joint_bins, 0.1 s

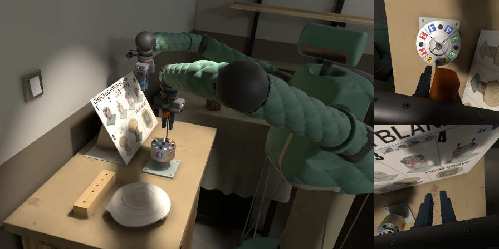R joints 107 62 -94 111 -79 98 -105, 706 -359 241, 0 0 -100, -43 -90 0, 14. L joints 117 19 -109 111 111 -73 143, 630 -97 177, 0 0 -100, 84 -54 0, 19. Torso joints 632. Camera 823 977 739, -22 -87 -45, -98 20 10

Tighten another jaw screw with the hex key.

128 128 128 128 128 128 128 32 127 129 129 129 126 128 120 0 128
